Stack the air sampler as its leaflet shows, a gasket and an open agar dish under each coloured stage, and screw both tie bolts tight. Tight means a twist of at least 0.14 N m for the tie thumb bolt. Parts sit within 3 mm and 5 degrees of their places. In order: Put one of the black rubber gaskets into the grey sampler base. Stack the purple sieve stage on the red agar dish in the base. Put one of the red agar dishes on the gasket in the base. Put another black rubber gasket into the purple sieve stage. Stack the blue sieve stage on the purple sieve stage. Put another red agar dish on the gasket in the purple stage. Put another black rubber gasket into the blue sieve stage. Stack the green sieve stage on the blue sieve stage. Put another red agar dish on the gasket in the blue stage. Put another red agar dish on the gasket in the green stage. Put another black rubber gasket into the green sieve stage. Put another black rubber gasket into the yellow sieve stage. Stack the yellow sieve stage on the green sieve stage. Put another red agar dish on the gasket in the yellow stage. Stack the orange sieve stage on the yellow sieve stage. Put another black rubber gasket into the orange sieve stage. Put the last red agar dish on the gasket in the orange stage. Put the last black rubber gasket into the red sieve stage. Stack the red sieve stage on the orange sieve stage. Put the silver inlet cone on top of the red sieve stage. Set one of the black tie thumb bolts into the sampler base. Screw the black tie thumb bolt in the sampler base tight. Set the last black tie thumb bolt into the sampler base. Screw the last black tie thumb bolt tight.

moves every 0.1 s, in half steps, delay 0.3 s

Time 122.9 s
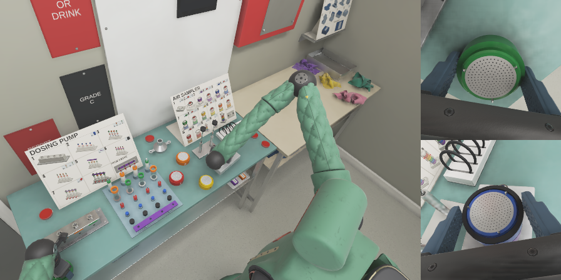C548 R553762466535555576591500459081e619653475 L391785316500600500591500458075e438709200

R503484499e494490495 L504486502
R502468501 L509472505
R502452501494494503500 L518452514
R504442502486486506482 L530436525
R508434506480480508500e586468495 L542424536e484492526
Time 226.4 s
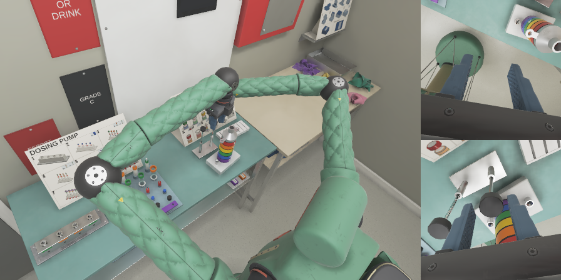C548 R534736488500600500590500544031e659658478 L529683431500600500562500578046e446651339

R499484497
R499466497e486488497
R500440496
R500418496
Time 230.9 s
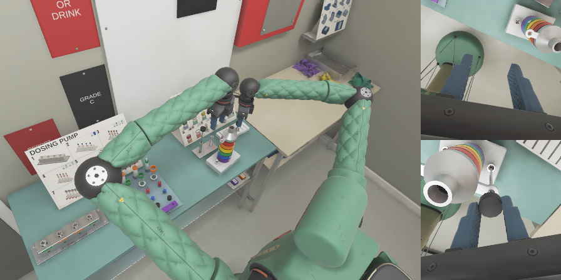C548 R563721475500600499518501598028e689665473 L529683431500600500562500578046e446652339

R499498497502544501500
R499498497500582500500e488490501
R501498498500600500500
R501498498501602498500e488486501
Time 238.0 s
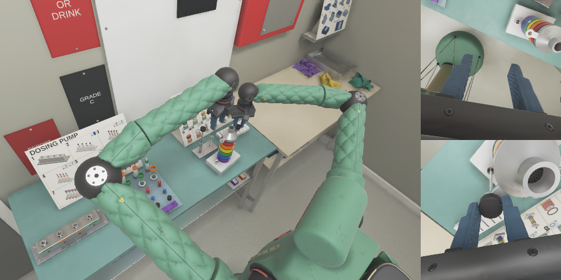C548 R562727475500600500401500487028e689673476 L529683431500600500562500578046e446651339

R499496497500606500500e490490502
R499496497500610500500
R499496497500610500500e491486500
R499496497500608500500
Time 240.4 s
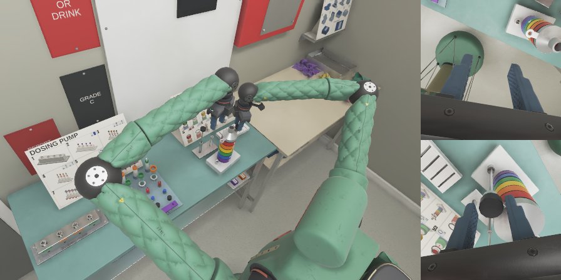C548 R562727475500600500525500403036e687655470 L529683431500600500562500578046e446652339

R499496497500452500500
R499496497500406500500e492518511
R499498497500396500500
R502498496502394501500e490520511
R502496496502390501500
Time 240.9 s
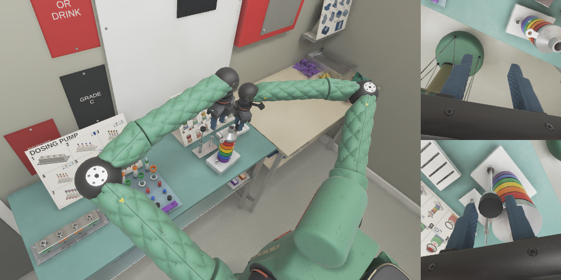C548 R562727475500600500540500408036e688656470 L529683431500600500562500578046e446652339

R500496496500390500500
R500498496500392500500e488516510
R499498497500394500500
R499496497502392501500
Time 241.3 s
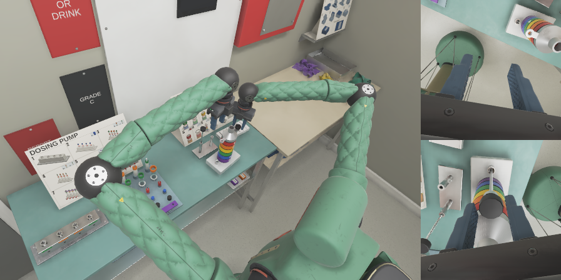C548 R562727475500600500594500466036e688660472 L529683431500600500562500578046e446651339

R499496497502394501500e491518509
R500496496500392500500
R500496496500392500500e489512508
R502498496500392500500
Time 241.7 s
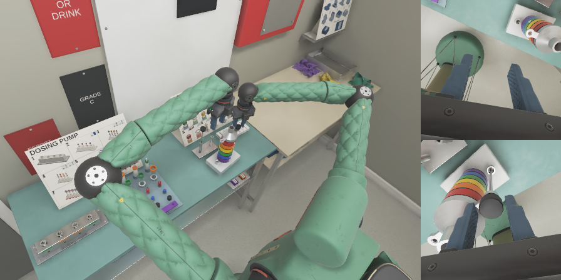C548 R562727475500600500589500546036e689664473 L529683431500600500562500578046e446651339

R502496496500392500500e489516508
R499496497500392500500
R499496497500390500500e489514508
R499498497500394500500
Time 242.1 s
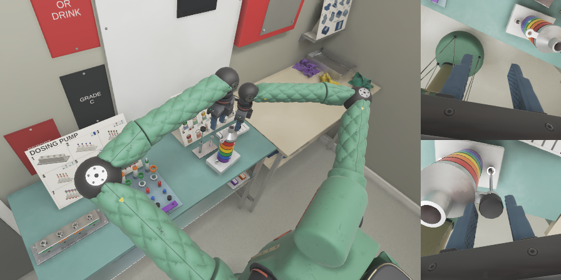C548 R562727475500600500525500597036e689667474 L529683431500600500562500578046e446651339

R500496496502394501500e490512506
R500498496502390501500
R499496497500390500500e492512507
R499498497500392500500
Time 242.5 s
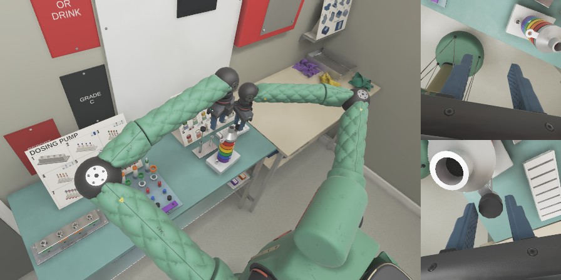C548 R562727475500600500446500584036e689670475 L529683431500600500562500578046e446651339

R499496497500392500500e487512507
R500498496501394498500
R500496496501394498500e492512507
R500496496500392500500
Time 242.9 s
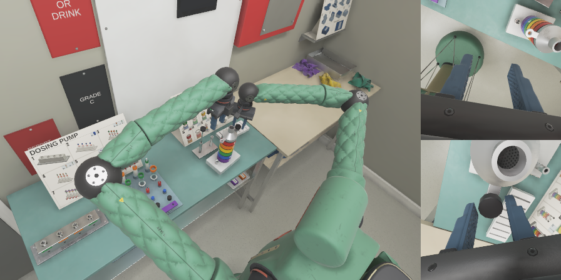C548 R562727475499600500401499515036e689672475 L529683431500600500562500578046e446651339

R499496497500392500500e495512506
R501496498500392500500
R501496498500400500500e488508505
R500498496500436500500
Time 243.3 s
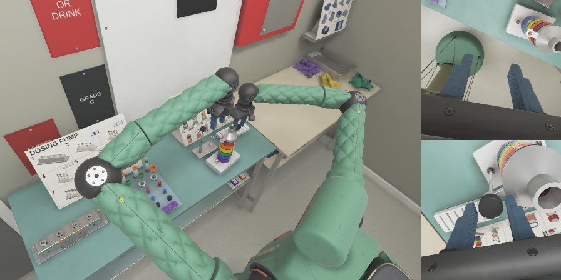C548 R562727475500600500421500438036e689675476 L529683431500600500562500578046e446651339

hold
hold
R501496498501500498483
hold
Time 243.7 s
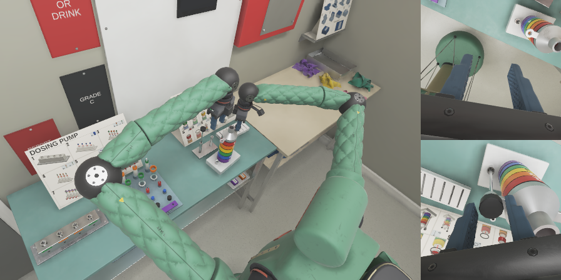C548 R562727475500600500478500402036e689676476 L529683431500600500562500578046e446651339

R499498497
hold
hold
hold
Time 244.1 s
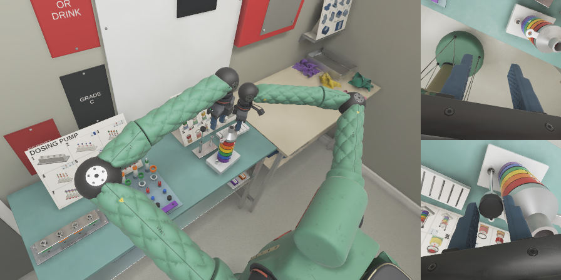C548 R562727475500600500479500402032e688676476 L529683431500600500562500578046e446651339

R499498497502546501500
R499498497502592501500
R499498497500606500500e493492501
R499498497500610500500
R499498497502610501500e493490501
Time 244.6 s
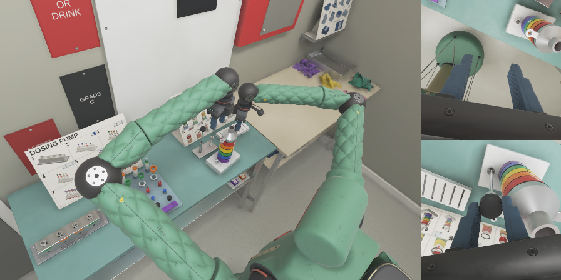C548 R562727475500600500465500406028e688676476 L529683431500600500562500578046e446652339

R499498497502606501500
R499498497500606500500e493492501
R499498497500608500500
R499498497500608500500e493490501
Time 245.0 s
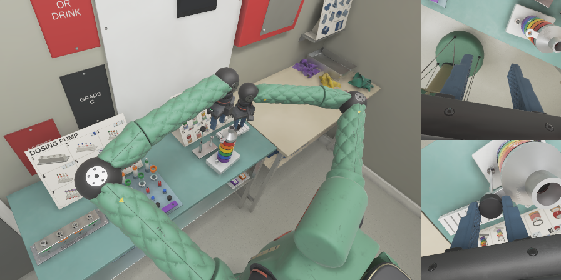C548 R562727475500600500407500463028e688674476 L529683431500600500562500578046e446651339

R501498498502608501500
R501498498502610501500e491488500
R501498498500608500500
R501498498500610500500e489486499
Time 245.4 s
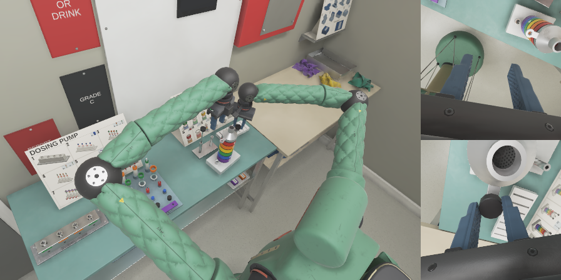C548 R562727475500600500405500532028e689671475 L529683431500600500562500578046e446652339

R502498496500606500500
R502498496500608500500
R502498496500610500500e488488501
R502498496500606500500
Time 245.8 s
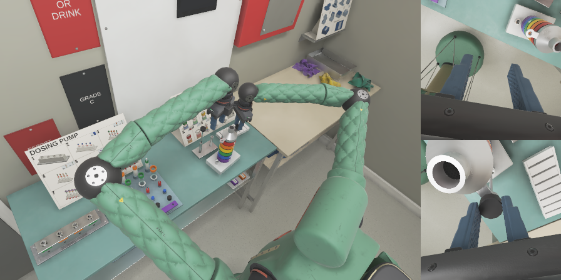C548 R562727475500600500470500596028e689668474 L529683431500600500562500579046e446651339

R500498496500608500500e487486500
R500498496500606500500
R500498496500608500500e488488501
R500498496498608499500
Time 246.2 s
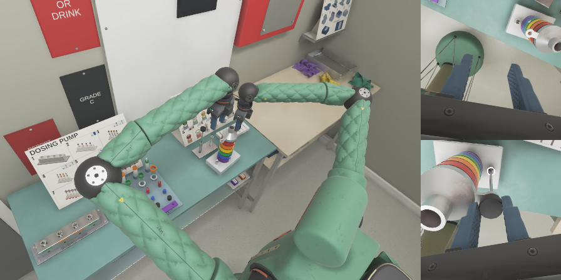C548 R562727475499600500551500586028e689666474 L529683431500600500562500578046e446651339

R500498496500606500500e487486500
R500498496500608500500
R500498496500608500500e488484498
R500498496500608500500
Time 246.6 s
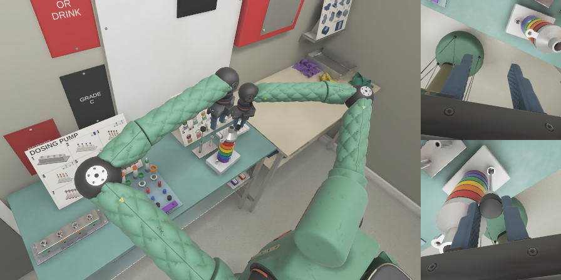C548 R562727475500600500595500531028e688663473 L529683431500600500562500578046e446651339

R500498496500606500500e489484499
R500498496500608500500
R500498496500598500515e488484498
R500498496500562500508
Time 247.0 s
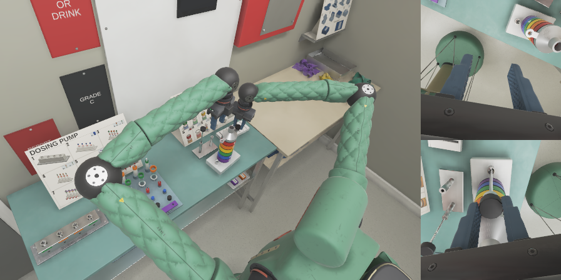C548 R562727475500600500582500442028e688659471 L529683431500600500562500578046e446652339

R500498496500522500500
hold
hold
hold
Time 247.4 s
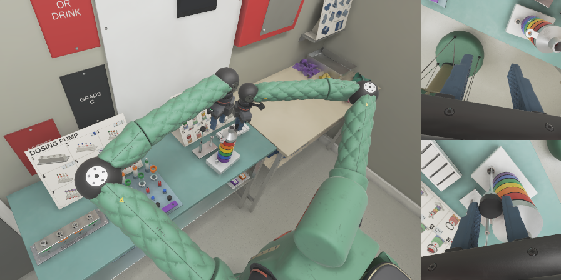C548 R562727475500600500530500405028e688655470 L529683431500600500562500578046e446652339

R499496497
hold
hold
hold
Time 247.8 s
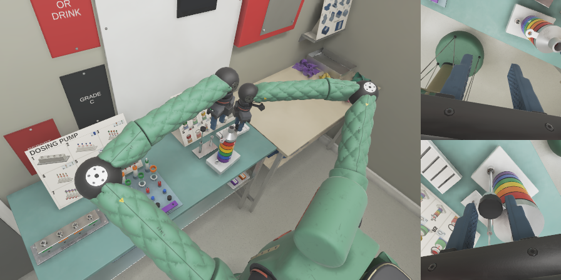C548 R562727475500600500525500403036e688655470 L529683431500600500562500578046e446652339

R499496497500454500500
R499496497500408500500e492518511
R500498496500394500500
R500498496500392500500e492520511
R499496497500394500500
R499496497500394500500e493518510
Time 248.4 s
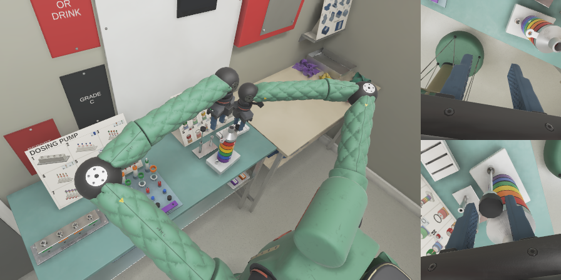C548 R562727475500600500548500412036e688657471 L529683431500600500562500578046e446652339

R500498496500392500500
R500498496500392500500e493518510
R501496498500390500500
R499496497502394501500e492512507
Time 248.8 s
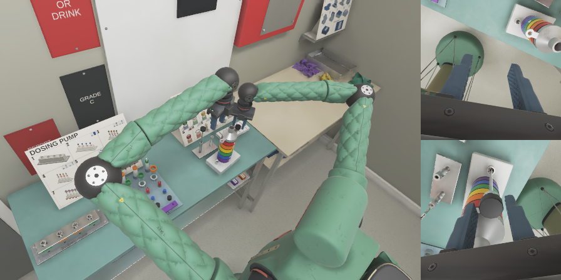C548 R562727475500600500599500485036e688661472 L529683431500600500562500578046e446651339

R500498496500392500500
R500496496500394500500
R499496497500394500500e491516509
R501498498500392500500
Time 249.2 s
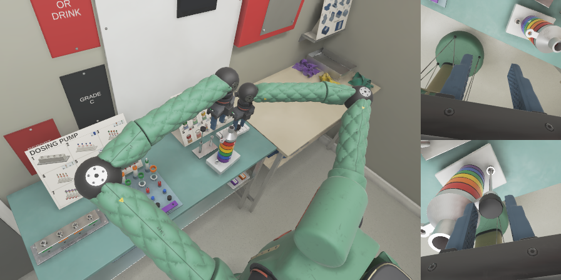C548 R562727475500600500578500563036e688664473 L529683431500600500562500578046e446651339

R499496497500392500500e492512507
R500498496500392500500
R500496496500394500500e492514507
R500496496500392500500
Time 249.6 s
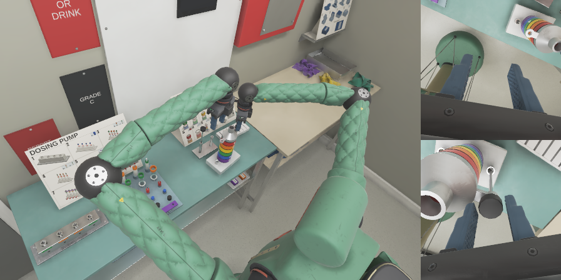C548 R562727475500600500507500600036e689667474 L529683431500600500562500578046e446651339

R499496497500392500500e489514508
R499498497500394500500
R499496497500392500500e492512507
R500496496500394500500
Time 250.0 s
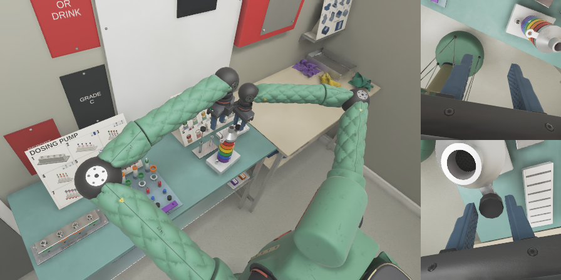C548 R562727475500600500431500572036e689670475 L529683431500600500562500578046e446652339

R500496496500392500500e490512506
R500498496500392500500
R499496497500394500500e487512507
R501498498500394500500
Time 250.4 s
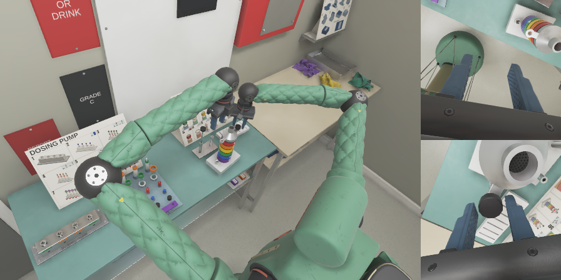C548 R562727475500600500400500499036e689673476 L529683431500600500562500578046e446651339

R499496497502392501500e490512506
R500496496502400501500
R500496496501438498500
R501498498501480498500
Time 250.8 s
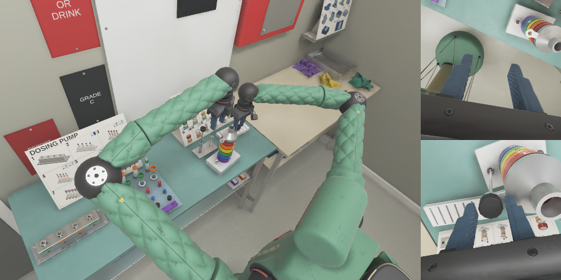C548 R562727475500600500432500426036e689675476 L529683431500600500562500578046e446651339

R499496497
R500496496500500500483
hold
hold
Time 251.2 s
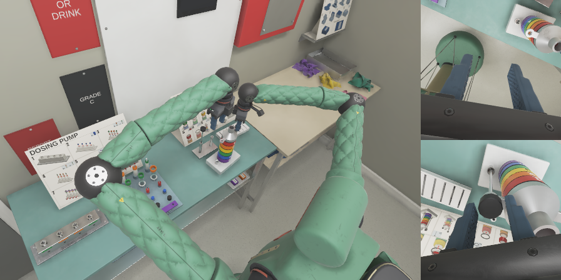C548 R562727475500600500475500403036e688677477 L529683431500600500562500578046e446651339

hold
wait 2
R499498497500546500500e495494502
R499498497500592500500
R499498497500606500500e493492501
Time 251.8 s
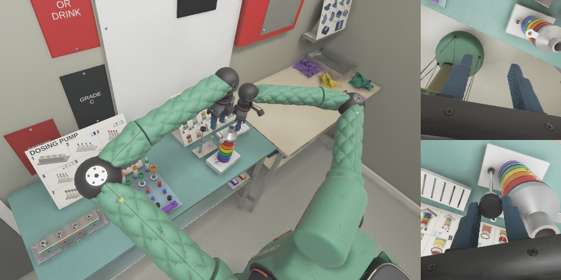C548 R562727475500600500475500403028e688677477 L529683431500600500562500578046e446651339

R499498497500608500500
R499498497500606500500e493490501
R499498497500610500500
R499498497500608500500
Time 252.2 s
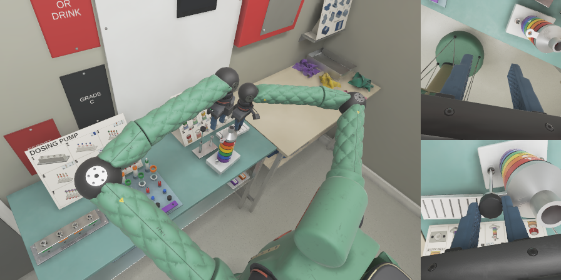C548 R562727475500600500428500431028e688675476 L529683431500600500562500578046e446652339

R499498497502610501500e493492501
R499498497500606500500
R499498497500606500500e493490501
R499498497502608501500
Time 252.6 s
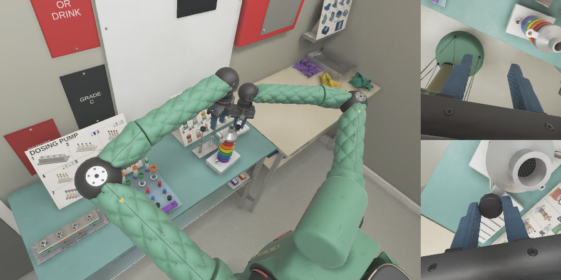C548 R562727475500600500400500506028e688673476 L529683431500600500562500578046e446652339

R499498497502608501500e491488500
R499498497500608500500
R500498496500608500500e491490500
R500498496502610501500
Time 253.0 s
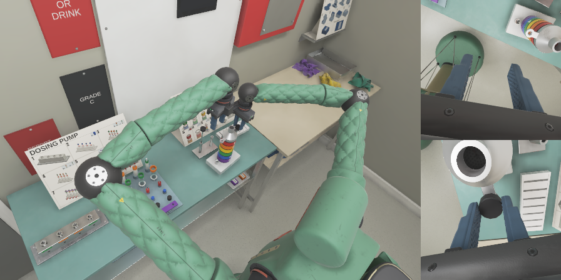C548 R562727475500600500436500577028e689670475 L529683431500600500562500578046e446651339

R500498496500606500500e491488500
R500498496500606500500
R500498496500606500500e488488501
R500498496500610500500
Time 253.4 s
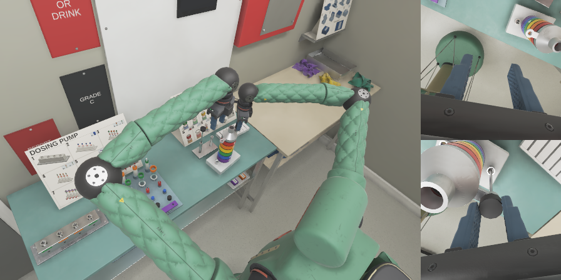C548 R562727475500600500514500599028e689667474 L529683431500600500562500578046e446652339

R500498496500608500500e487488500
R500498496500606500500
R500498496500608500500e487486500
R500498496500608500500
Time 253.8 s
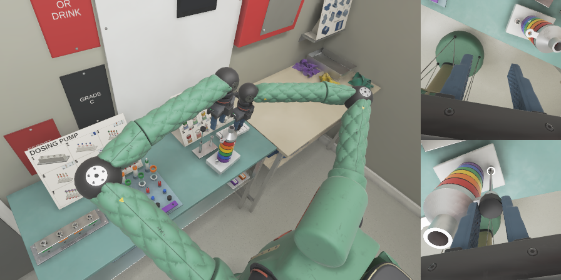C548 R562727475500600500582500557028e689664473 L529683431500600500562500578046e446651339

R500498496500606500500e487486500
R500498496500608500500
R500498496500606500500e488484498
R500498496500606500500
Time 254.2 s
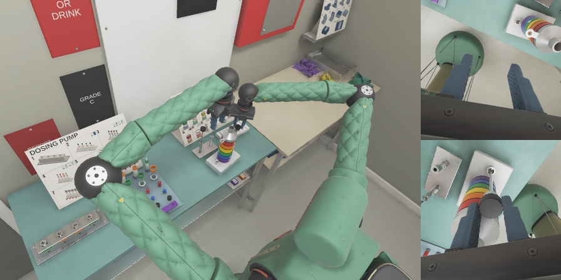C548 R562727475500600500599500489028e688661472 L529683431500600500562500578046e446651339

R500498496500600500515e485484499
R499498497500560500508
R499498497500520500500
hold
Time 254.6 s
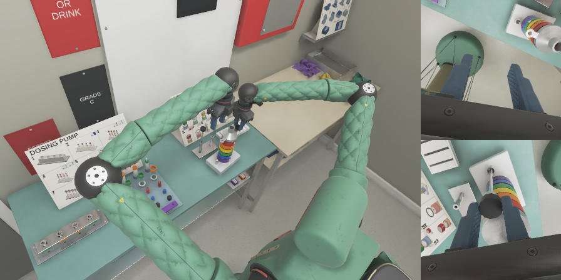C548 R562728475500600500559500419028e688657471 L529683431500600500562500578046e446652339

hold
hold
hold
R500496496
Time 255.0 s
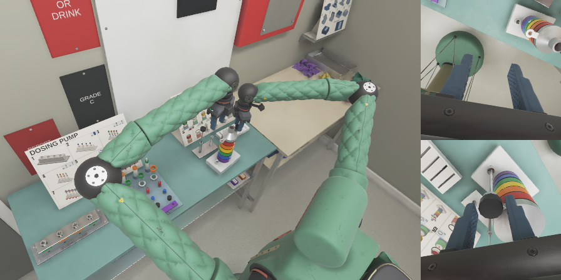C548 R562728475500600500525500403036e688655470 L529683431500600500562500578046e446651339

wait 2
R499496497500454500500
R499496497500408500500e490518511
R500498496500394500500
R502496496500390500500e493520510
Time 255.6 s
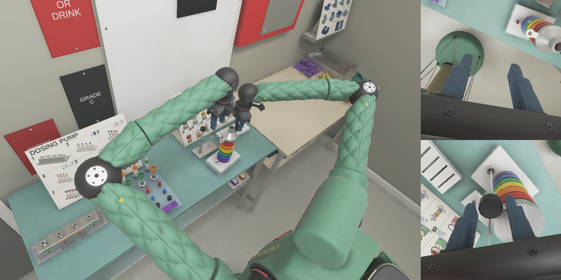C548 R562728475500600500530500405036e688655470 L529683431500600500562500578046e446651339

R502496496500392500500
R500496496500392500500e490518511
R499496497500394500500
R499498497500392500500e488516510
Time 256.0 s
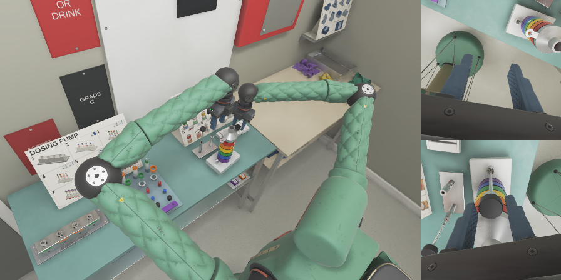C548 R562727475500600500590500457036e688659471 L529683431500600500562500578046e446652339

R499498497502392501500
R499496497502394501500e491516509
R500496496500392500500
R500496496500392500500e491518509
